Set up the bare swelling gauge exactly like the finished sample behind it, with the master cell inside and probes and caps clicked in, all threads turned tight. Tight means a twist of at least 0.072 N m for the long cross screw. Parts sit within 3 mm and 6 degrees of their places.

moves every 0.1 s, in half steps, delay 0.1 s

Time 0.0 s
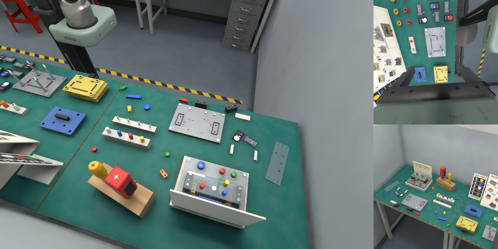C556 R343578407500600500527500596110e358498493

hold
B502500500
B507500500
B513500500
B520500500
B527500500
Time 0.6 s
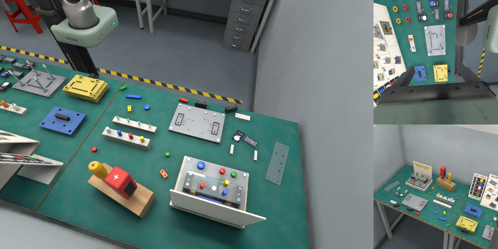C556 R347578406500600500527500596110e361498492

B534500500
B540500500
B545499501
B549499501
B554500500
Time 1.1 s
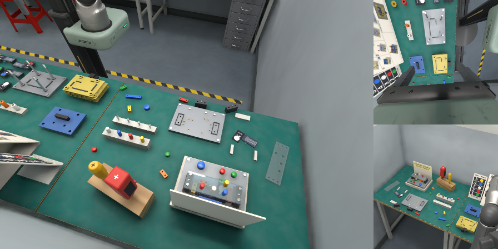C556 R367578400500600500527500596110e380498487

B558500500
B562500501
B565499501
B568499500
B570500500
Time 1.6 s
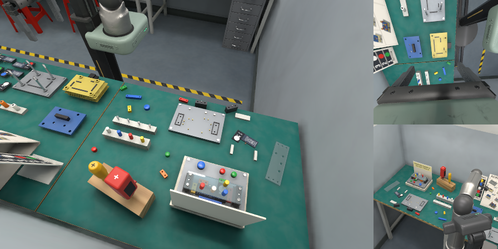C556 R400578390500600500526500596110e411498478

B571499500
B571499501
B571500501
B571499500
B570499500
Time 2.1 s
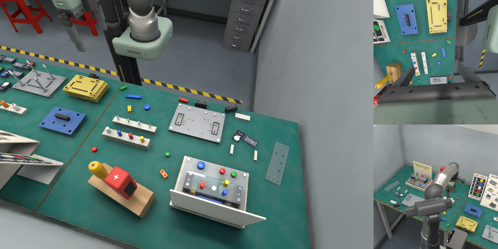C556 R438578380500600500526500596110e449498467

B567500501
B564499501
B561499500
B558500500
B554499500
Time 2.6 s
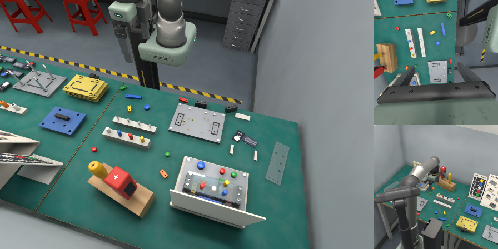C556 R473578370500600500526500597110e484498457

B549499500
B544500500
B538500501
B532499501
B526499500
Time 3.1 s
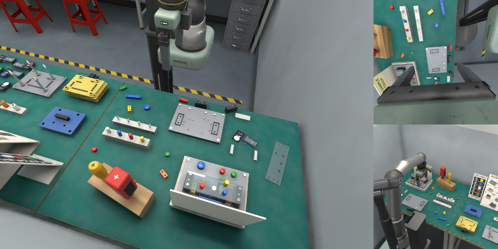C556 R497578363500600500526500597110e510498450

B519500500
B512500500
B506500500
hold
hold
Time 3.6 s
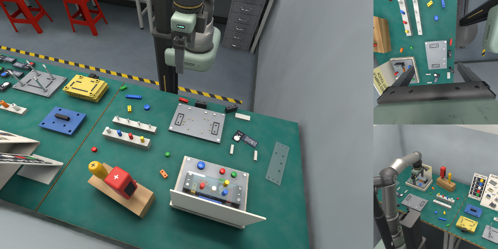C556 R504578361500600500526500597110e519498448

hold
hold
R515516496500502500460
R530536489500506500460
R550558481500510500460
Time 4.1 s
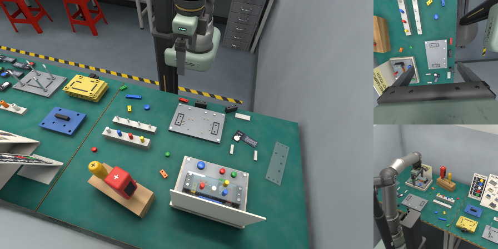C556 R506581360500600500527500596095e519498447

R565572476500512500484
R571580474500514500500
R571582474500514500500
R571584474500514500500
R573584475498514499500
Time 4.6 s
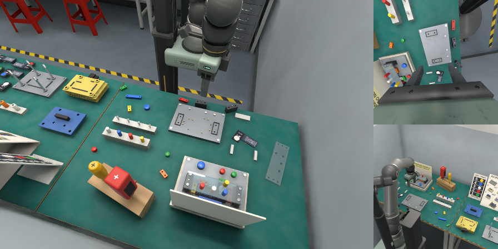C556 R524602353500600501539499592064e521501435

R574582473498514499500
R572582472500514500500
R571582474500514500500
R571582474498514499500
R573582475498514499500
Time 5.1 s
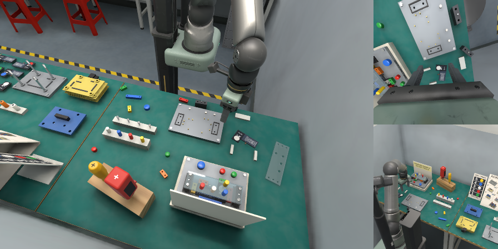C556 R544625346500600501551499586064e529510418

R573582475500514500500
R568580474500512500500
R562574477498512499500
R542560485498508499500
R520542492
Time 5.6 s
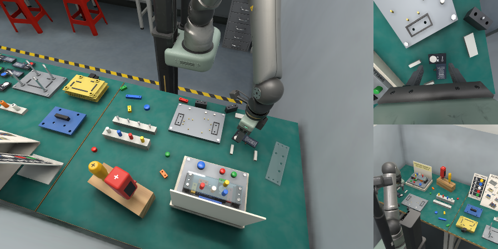C556 R563646339500600501561499579064e541524402

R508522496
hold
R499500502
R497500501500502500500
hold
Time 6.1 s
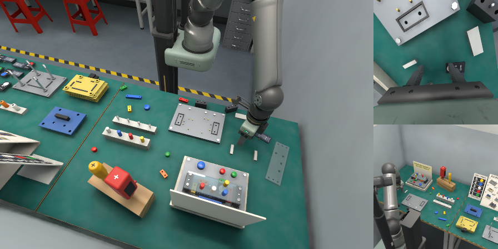C556 R564651339500600500562500579064e543527399

hold
hold
R518500505
R537502513
R557504519
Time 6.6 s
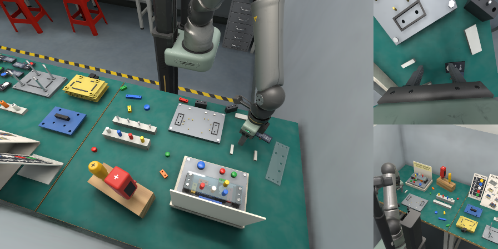C556 R567651339500600500562500578064e544527399

R566504523
R555506518
R535508512
R517506504
hold
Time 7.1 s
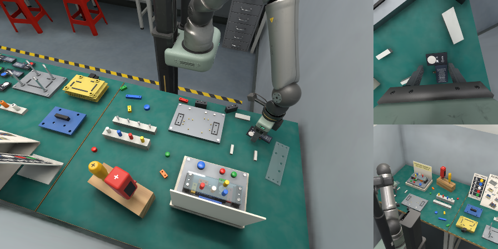C556 R580652344500600500562500578064e552529401

hold
hold
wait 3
R502510501
R503518502500498500500
R503514502
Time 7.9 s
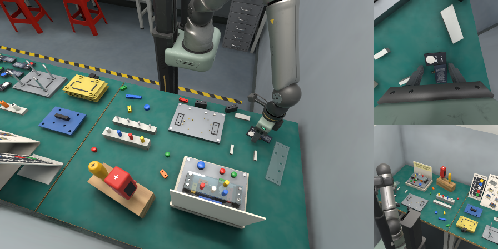C556 R580654344500600500562500578064e552529400

hold
R502504501
hold
R502502501
R500492500
R500484500
R500486500
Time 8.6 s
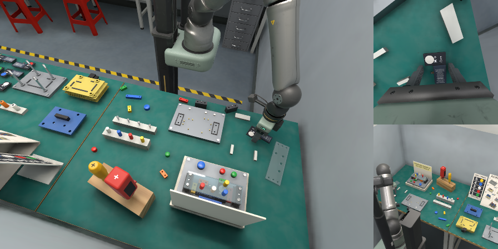C556 R580653344500600500562500579064e553530400

hold
hold
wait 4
R500510500
R500520500500498500500
R500516500
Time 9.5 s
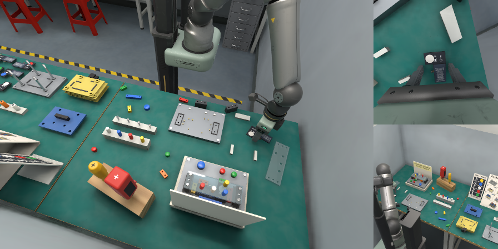C556 R581653344500600500562500579064e553529401

hold
hold
R499492502500500500500
R499484502
R500486500
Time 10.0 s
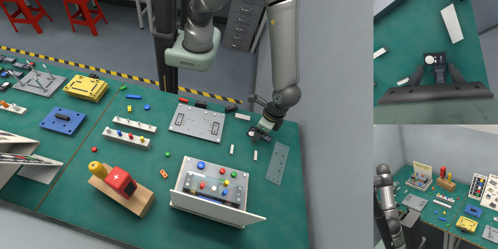C556 R580653344500600500561500579064e553530400

hold
hold
R500498500
hold
hold
hold
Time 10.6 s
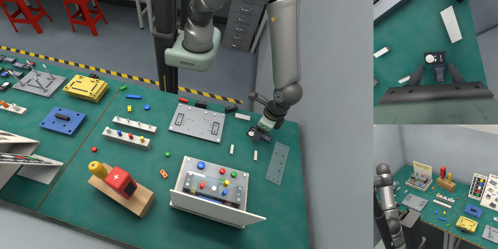C556 R580652344500600500561500579064e552529401

R500512500
R500520500500502500500
R500516500
hold
hold
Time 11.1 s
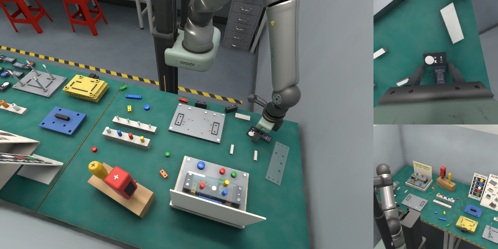C556 R580654344500600500562500579064e553530400

R500492500
R500482500e489490505
hold
R498496499
hold
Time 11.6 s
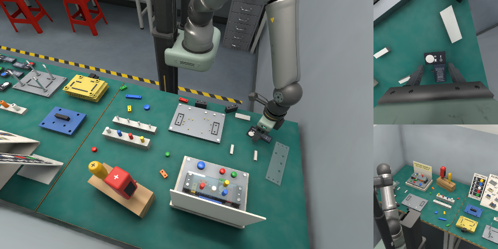C556 R580652344500600500562500579064e552529401

R500498500
hold
hold
hold
R500512500
R500520500
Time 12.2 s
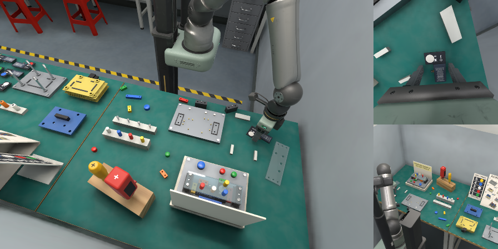C556 R580652344500600500562500579064e552529401

R500516500
hold
hold
R500502500500500500460
R500502500500500500460
R500502500500500500460
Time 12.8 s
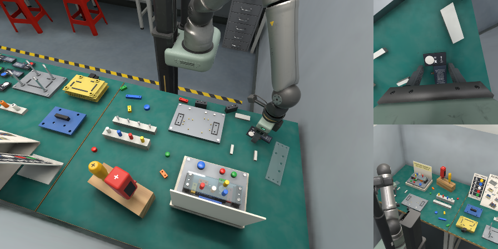C556 R580654344500600500562500579064e552530400

R499502502500500500490
R496492502500504500490
R488474504500516500490
R471466504500538500500
R452476506500562500500
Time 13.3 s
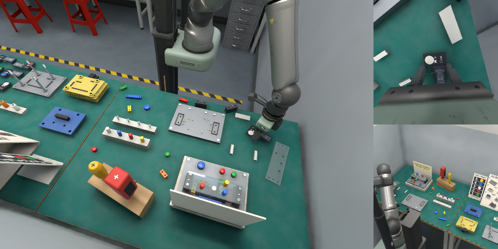C556 R579652345500600500566500575053e552528401

R439486507500578500500
R436490509502584501500
R436490509502586501500
R436492509500586500500
R434490508500584500500
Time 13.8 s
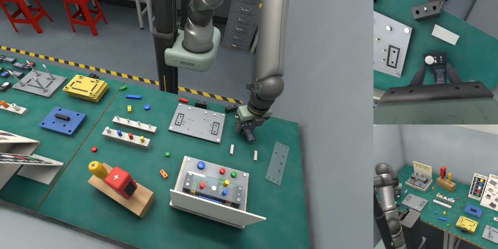C556 R563648347500600500599500513053e550522407

R434490508500584500500
R436490509500586500500
R436490509500586500500
R434490508500584500500
R434492508502584501500
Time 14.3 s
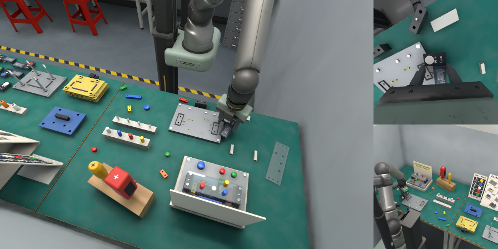C556 R545645349500600500577500436053e548519410

R436492509502586501500
R436492509499586502500
R436492509499584502500
R438498509500582500500
R451514508500564500500
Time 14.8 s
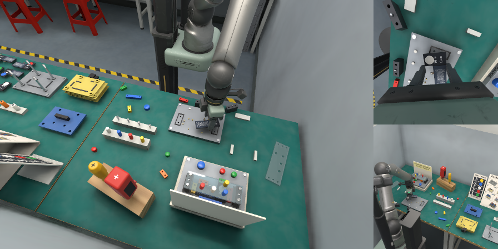C556 R527642352500600500505500400053e548518411

R471530504500536500500
R487530501500514500500
R497516501500504500500
hold
hold
